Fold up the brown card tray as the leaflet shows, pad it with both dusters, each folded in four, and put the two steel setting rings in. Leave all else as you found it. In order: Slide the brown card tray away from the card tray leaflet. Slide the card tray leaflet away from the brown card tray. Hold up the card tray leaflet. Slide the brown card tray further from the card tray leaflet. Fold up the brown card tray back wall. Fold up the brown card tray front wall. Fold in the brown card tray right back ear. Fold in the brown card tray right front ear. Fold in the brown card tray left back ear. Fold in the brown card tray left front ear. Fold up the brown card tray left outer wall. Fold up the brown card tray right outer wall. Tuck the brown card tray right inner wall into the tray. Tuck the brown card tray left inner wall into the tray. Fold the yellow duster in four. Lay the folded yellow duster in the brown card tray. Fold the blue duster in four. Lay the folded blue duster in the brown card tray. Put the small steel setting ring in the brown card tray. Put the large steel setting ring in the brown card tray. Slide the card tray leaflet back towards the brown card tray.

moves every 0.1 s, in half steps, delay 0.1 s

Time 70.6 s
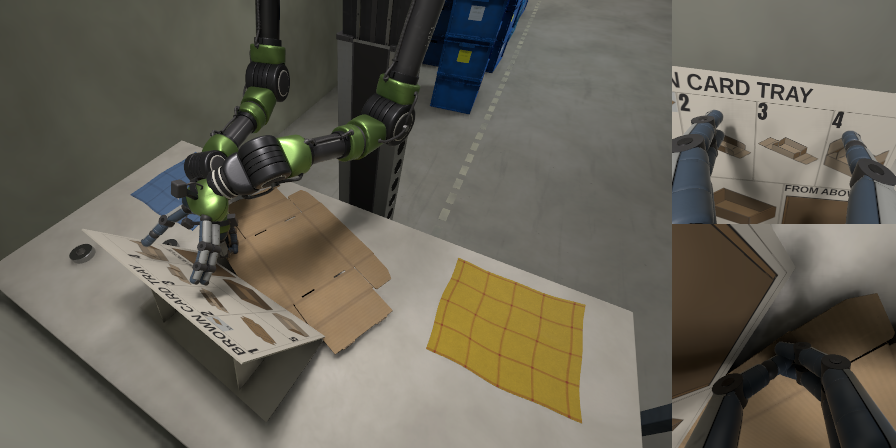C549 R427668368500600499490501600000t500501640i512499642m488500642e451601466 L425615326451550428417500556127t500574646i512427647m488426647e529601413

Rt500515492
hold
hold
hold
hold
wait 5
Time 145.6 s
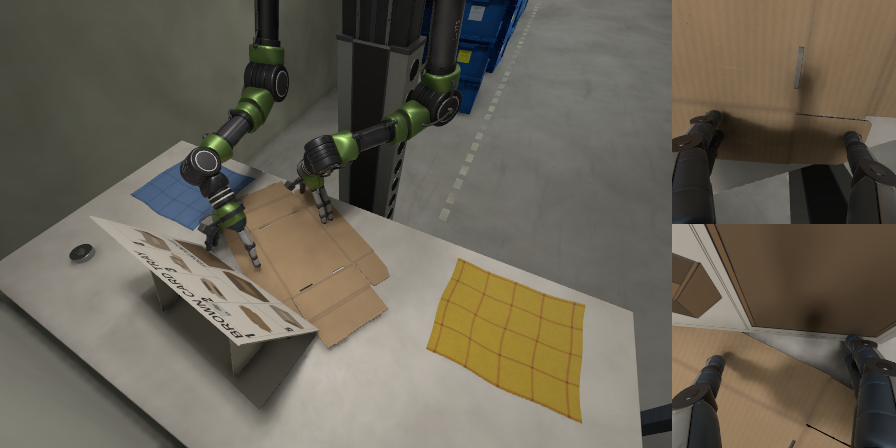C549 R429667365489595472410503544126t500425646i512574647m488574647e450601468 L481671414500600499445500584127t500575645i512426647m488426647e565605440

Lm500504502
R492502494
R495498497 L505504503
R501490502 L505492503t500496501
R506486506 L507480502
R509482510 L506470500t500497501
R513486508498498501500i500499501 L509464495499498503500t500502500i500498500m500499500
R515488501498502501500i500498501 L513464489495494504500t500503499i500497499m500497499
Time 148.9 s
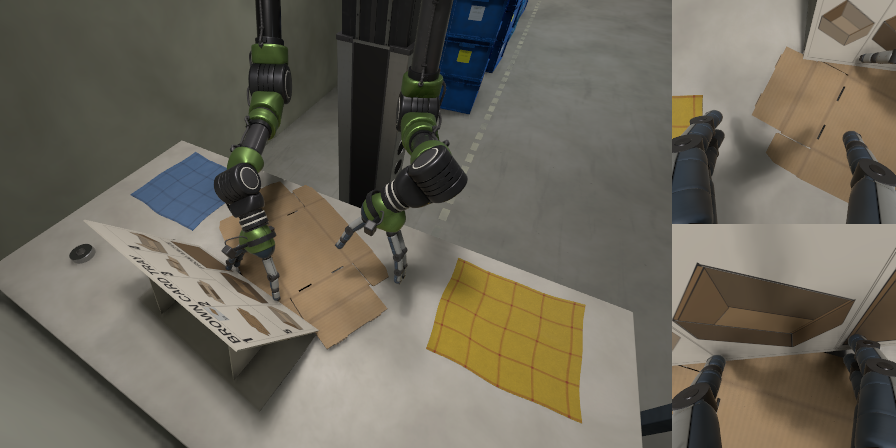C549 R447664343478593470420501560126t500425646i512576646m488574647e455597455 L515640340479593470418500557127t500575645i512426646m488426647e551606431

R493500483 L488498487
R495498483 L490498488
R495498483i500497502 L491498490
R493498483i500497502 L493498492
R492498482 L493498492
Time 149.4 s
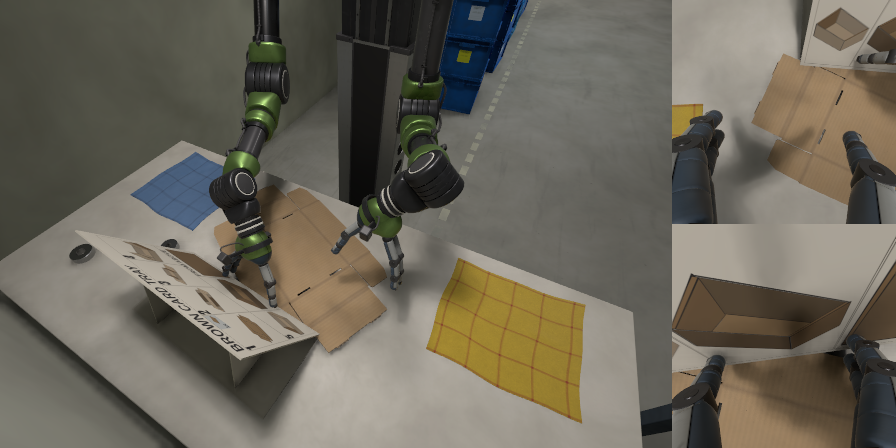C549 R446664338478593470420501559126t500425646i512575646m488574647e454594450 L513640336479593469418500557127t500575645i512426646m488426647e550606427

R493498483i500496501 L493498492
R495500483 L492498494
R494500481 L494498495
R492500482 L494500495
R492498482 L494500495
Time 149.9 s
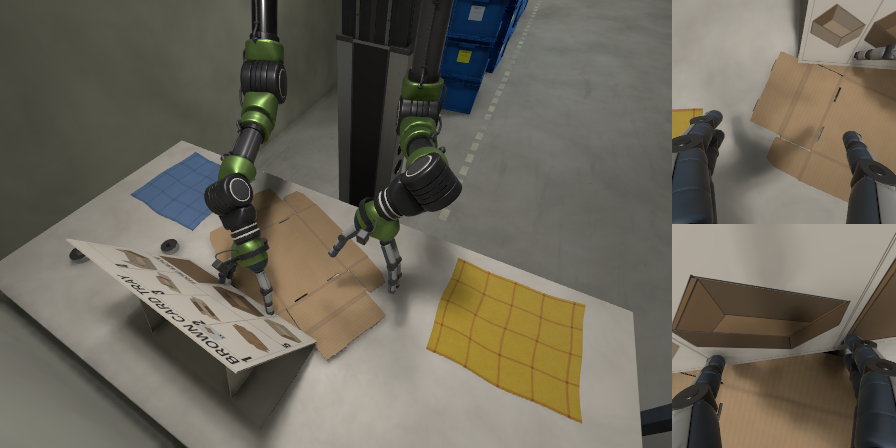C549 R444664334478593469420501559126t500425646i512573647m488574647e453591444 L511640334479593469418500557127t500575645i512426646m488426647e550606425

R492498482i500499501
R492498482 L497498499
R492498482
R494498487
R496498493i500499500 L499498503
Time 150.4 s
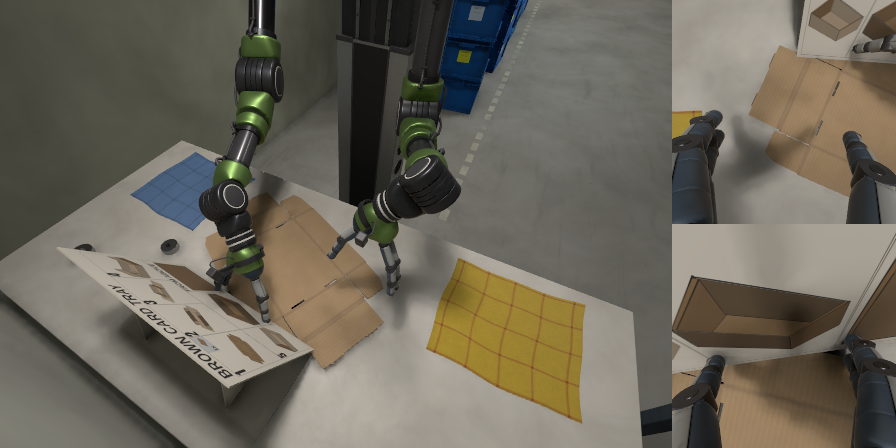C549 R443664329479593469419501559126t500425646i512573647m488574647e452587439 L511640334479593469418500557127t500575645i512426646m488426647e550605424

Ri500500499
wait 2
Ri500501500
hold
L499496503
R499498503500502500500
hold
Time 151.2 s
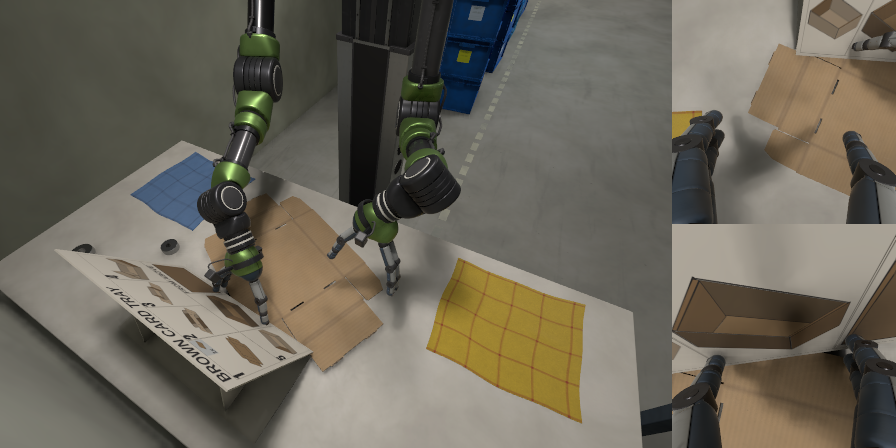C549 R442664329479593469419501559126t500425646i512574646m488574647e452587439 L510640334479593469418500557127t500575645i512426646m488426647e550605424

hold
hold
hold
hold
hold
hold
hold
hold
hold
hold
hold
hold
hold
hold
hold
R501498502
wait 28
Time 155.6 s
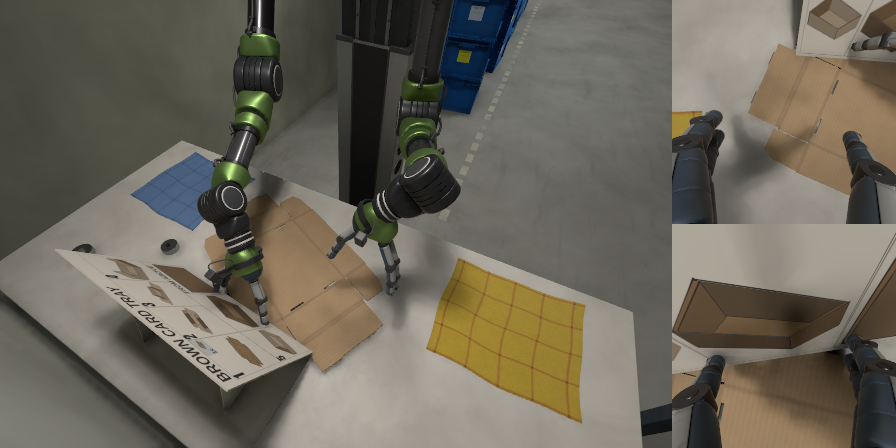C549 R442664329478593470420501560126t500425646i512574646m488574647e452586438 L510640334479593469418500557127t500575645i512426646m488426647e550605424

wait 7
Rt500500499
hold
hold
Rt500499500
Rt500500501
hold
hold
hold
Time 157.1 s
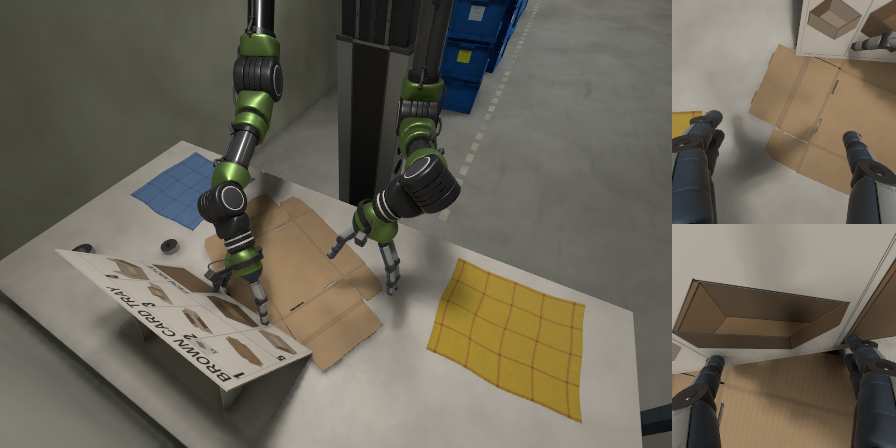C549 R442664329479593470420501560126t500425646i512574646m488574647e452586438 L510640334479593469418500557127t500575645i512426646m488426647e550605424

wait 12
Rt500501500
hold
hold
hold
hold
hold
hold
hold
hold
hold
hold
Rt500500501
hold
hold
hold
Rt500500499
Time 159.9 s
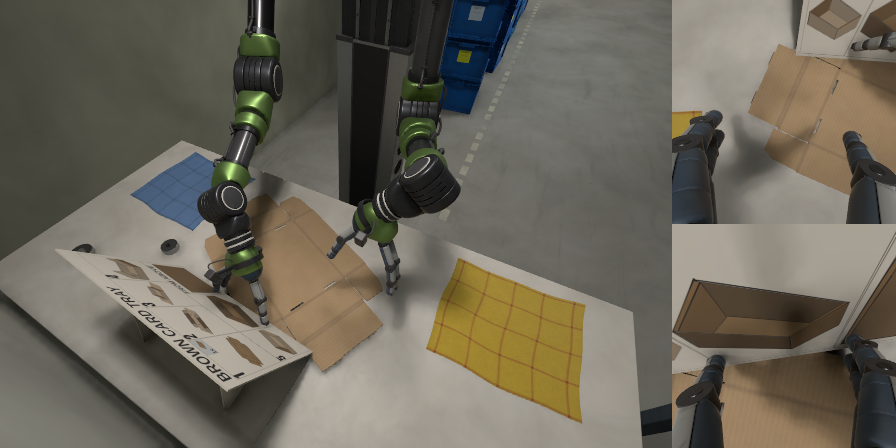C549 R442664329479593470420501560126t500425646i512574646m488574647e452587438 L510640334479593469418500557127t500575645i512426646m488426647e550605424

hold
hold
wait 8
Rt500500501
hold
hold
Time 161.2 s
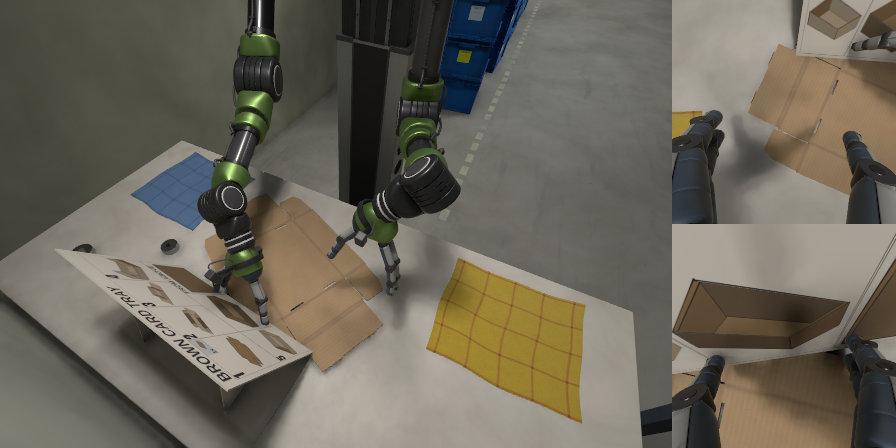C549 R442664329478593470420501560126t500425645i512574646m488574647e452586438 L510640334479593469418500557127t500575645i512426646m488426647e550605424

hold
hold
hold
Rt500500499
hold
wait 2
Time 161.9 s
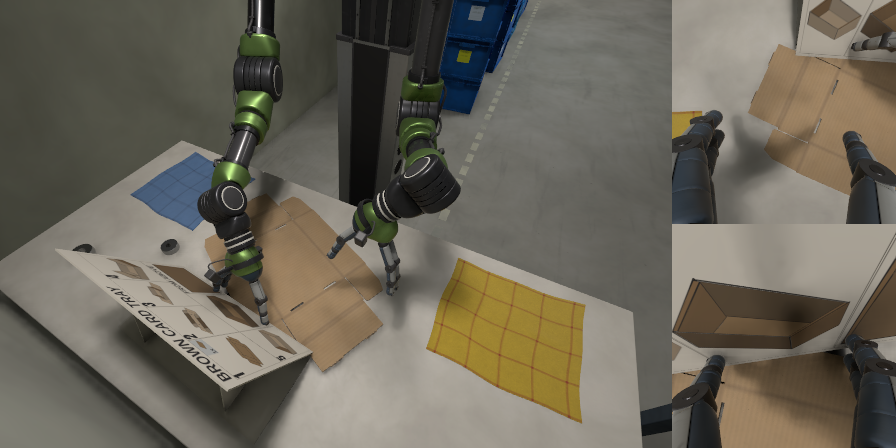C549 R443664329478593470420501560126t500425646i512574646m488574647e452586438 L510640334479593469418500557127t500575645i512426646m488426647e550605424

hold
hold
hold
hold
hold
Rt500501501
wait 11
Rt500500499
hold
hold
hold
Rt500500501
hold
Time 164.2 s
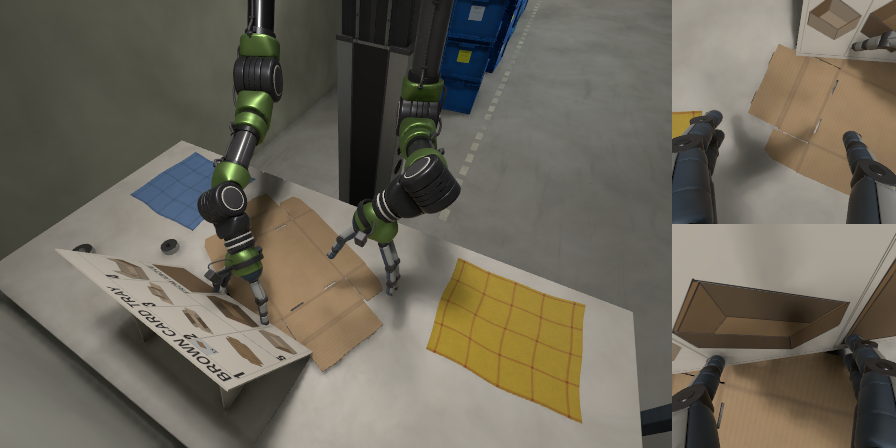C549 R442664329478593470420501560126t500425645i512574646m488574647e452586438 L510640334479593469418500557127t500575645i512426646m488426647e550605424

hold
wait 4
Rt500500499
hold
hold
hold
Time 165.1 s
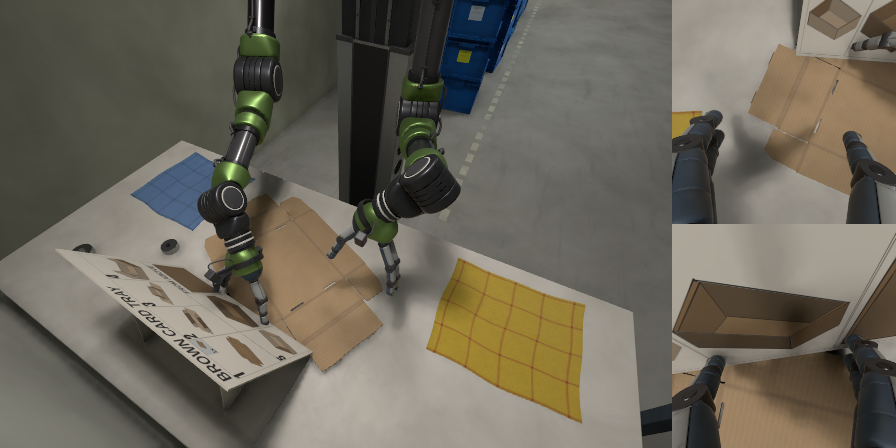C549 R442664329478593470420501560126t500425645i512574646m488574647e452586438 L510640334479593469418500557127t500575645i512426646m488426647e550605424

hold
Rt500500501
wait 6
Rt500500499
hold
hold
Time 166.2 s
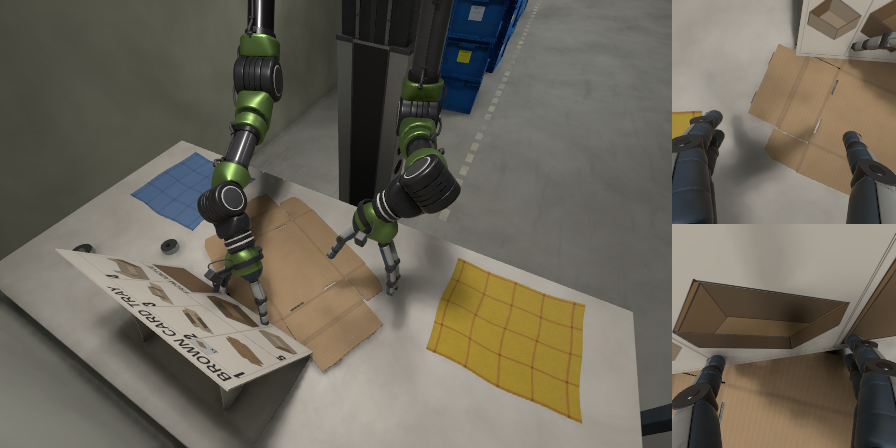C549 R442664329478593470420501560126t500425645i512574646m488574647e452586438 L510640334479593469418500557127t500575645i512426646m488426647e550605424

hold
hold
Rt500500501
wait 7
Rt500500499
hold
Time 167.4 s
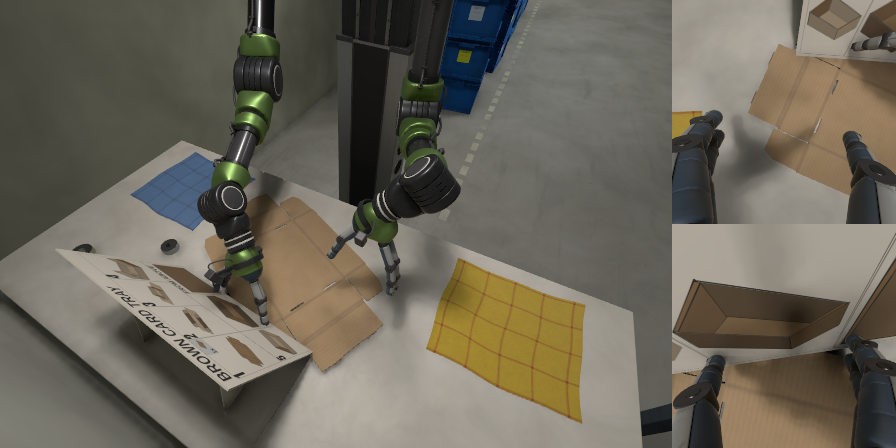C549 R442664329478593470420501560126t500425646i512574646m488574647e452586438 L510640334479593469418500557127t500575645i512426646m488426647e550605424

hold
hold
hold
Rt500500501
hold
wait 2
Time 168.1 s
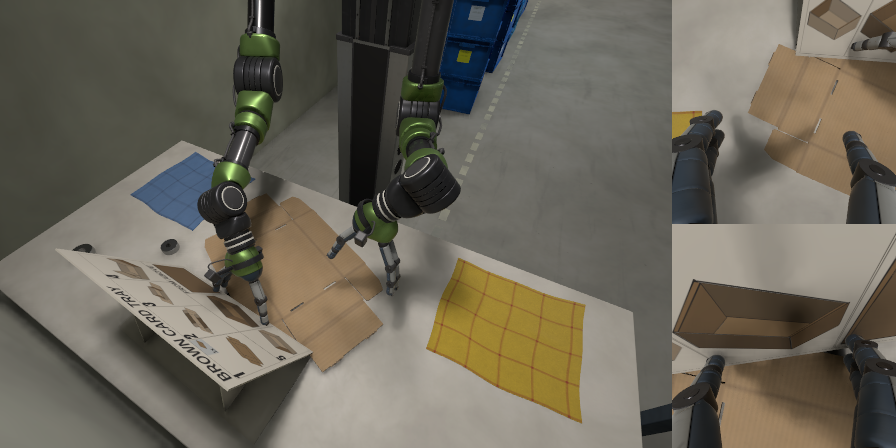C549 R442664329478593470420501560126t500425646i512574646m488574647e452586438 L510640334479593469418500557127t500575645i512426646m488426647e550605424

hold
hold
hold
hold
Rt500500499
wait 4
Rt500500501
hold
hold
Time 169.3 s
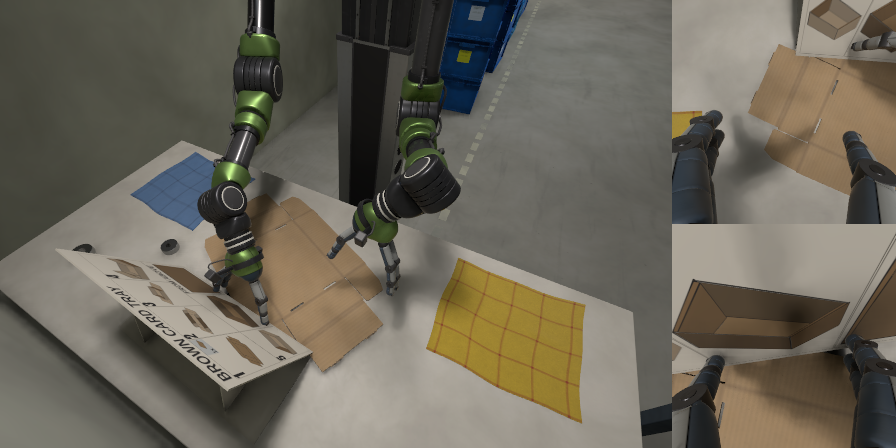C549 R442664329478593470420501560126t500424645i512574646m488574647e452586438 L510640334479593469418500557127t500575645i512426646m488426647e550605424

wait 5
Rt500501499
hold
hold
hold
Rt500499501
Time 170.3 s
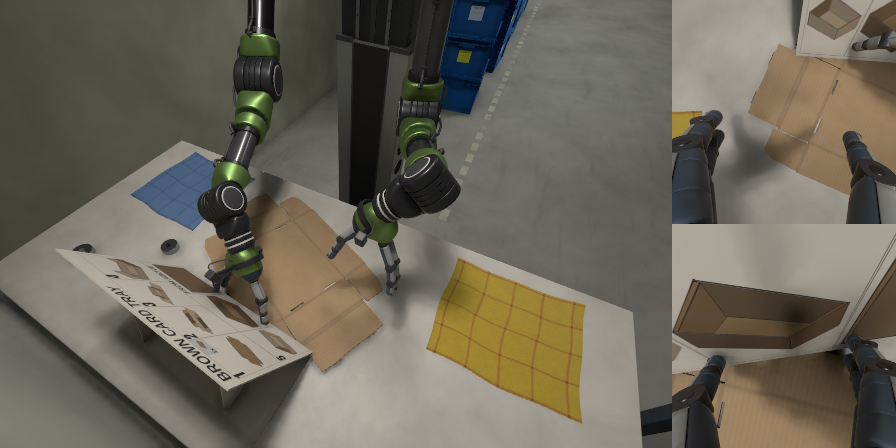C549 R442664329478593470420501560126t500426645i512574646m488574647e452586438 L510640334479593469418500557127t500575645i512426646m488426647e550605424

hold
hold
hold
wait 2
Rt500500499
hold
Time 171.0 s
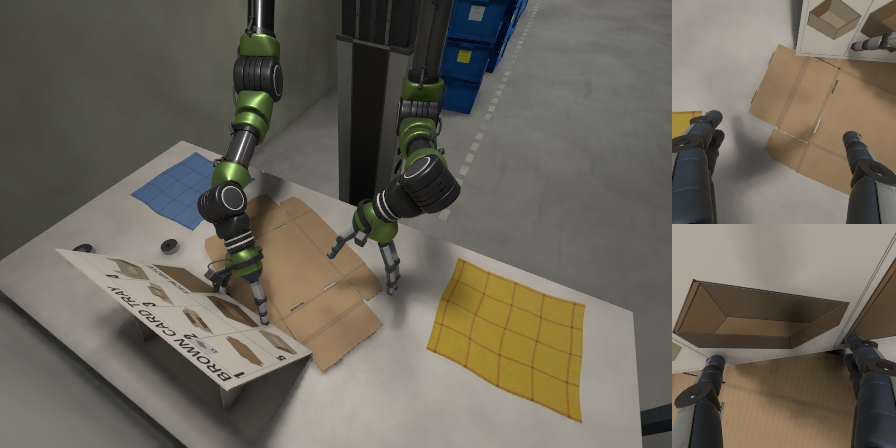C549 R442664329478593470420501560126t500425646i512574646m488574647e452586438 L510640334479593469418500557127t500575645i512426646m488426647e550605424

hold
hold
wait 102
R506496511
R512492517
R519490527
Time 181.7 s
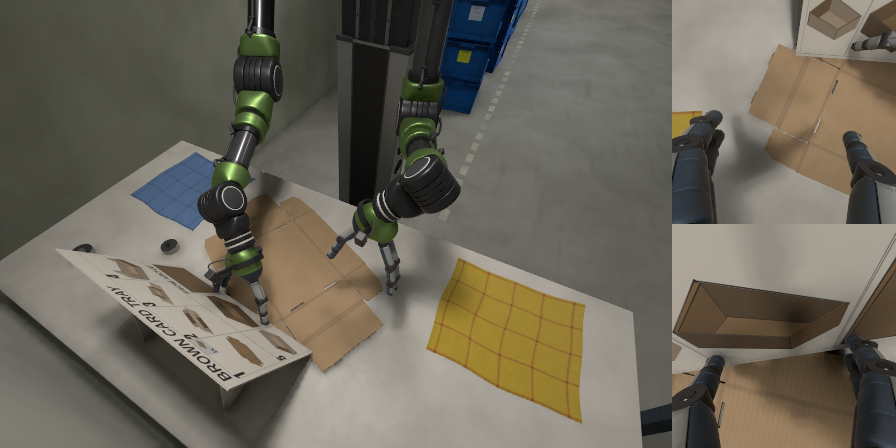C549 R443664329478593470420501560126t500425645i512574646m488574647e452588440 L510640334479593469418500557127t500575645i512426646m488426647e550605424

R522490531
R524492536
R527494538
R531496545503504497500
R538498549506508492500
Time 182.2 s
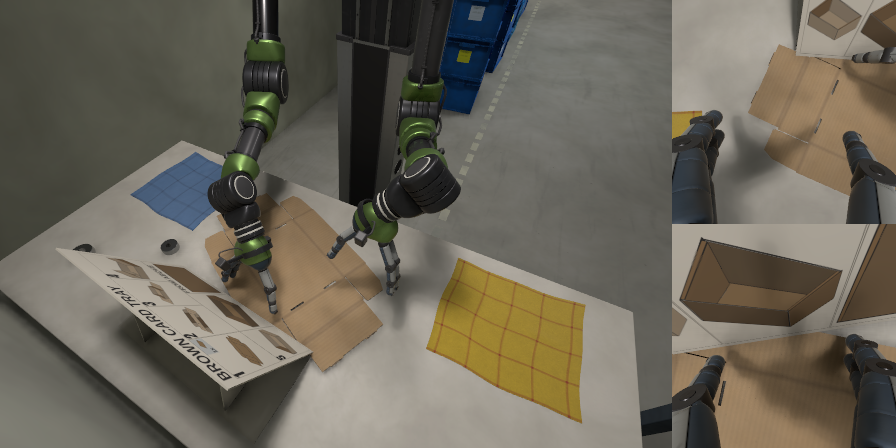C549 R448662336478593470420501560126t500425645i512574647m488574647e455594449 L510640334479593469418500557127t500575645i512426646m488426647e550605424

R548498558509510489500
R555500567511510488500
R561500575512512490500
R565500580512512490500
R568500583511512488500
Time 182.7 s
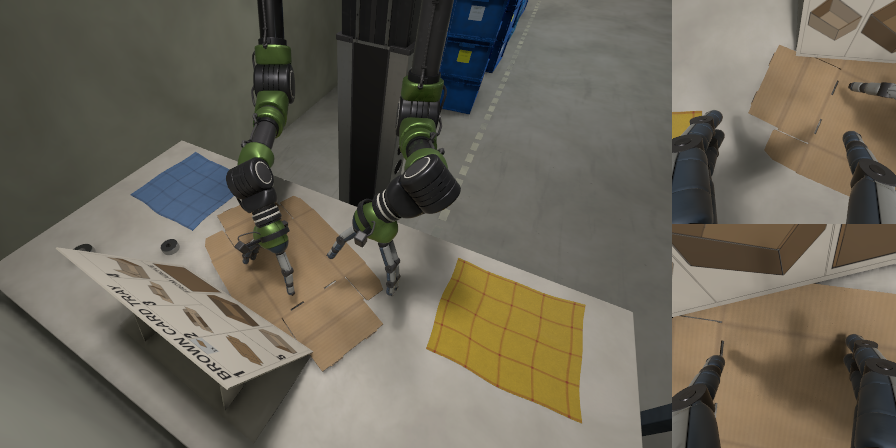C549 R458662348483596477424502565126t500425645i512574647m488574647e458598458 L510640334479593469418500557127t500575645i512426646m488426647e550605424

R570502583511512488500
R570502583511512488500
R567502579511512488500
R564504576513512488500
R560504569513510489500
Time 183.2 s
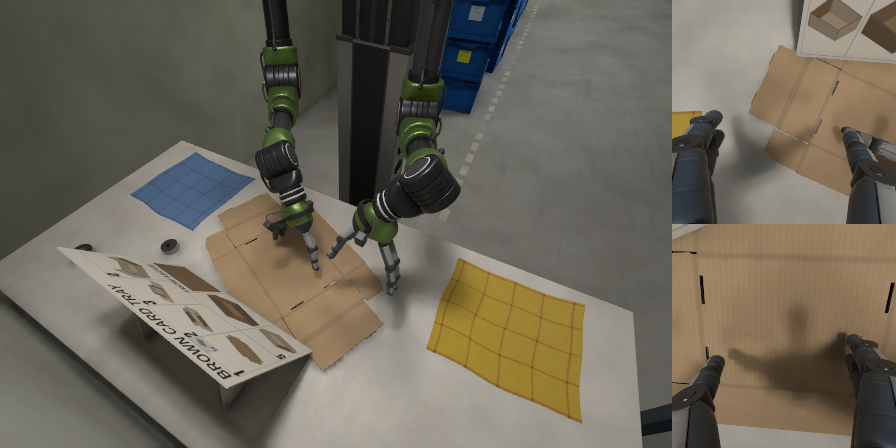C549 R474663368490599487432503573126t500425645i512574647m488574647e462604475 L510640334479593469418500557127t500575645i512426646m488426647e550605424

R550504560513510489500
R542504552512510490500
R534508542508510491500
R528512535506508494500
R524518530507504496500
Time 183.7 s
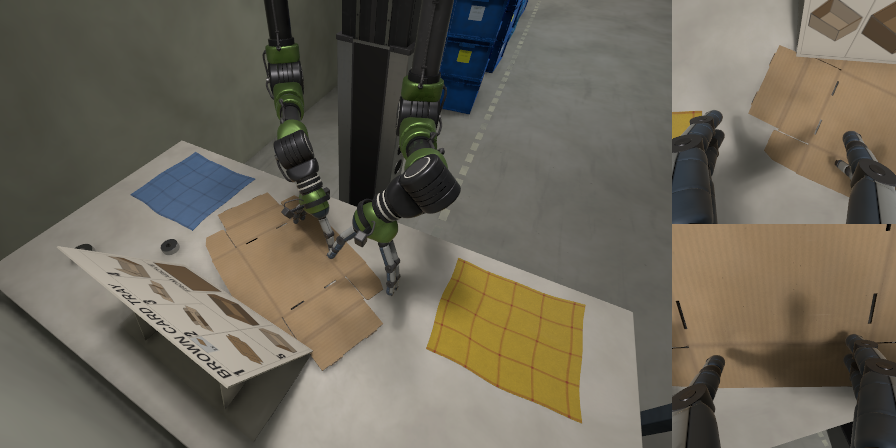C549 R484664380496600496438501578126t500425645i512574647m488574647e462605482 L510640334479593469418500557127t500575645i512426646m488426647e550605424

R521522527505504496500
R517524520505504496500
R511522515505504496500
R507518508
R502516506
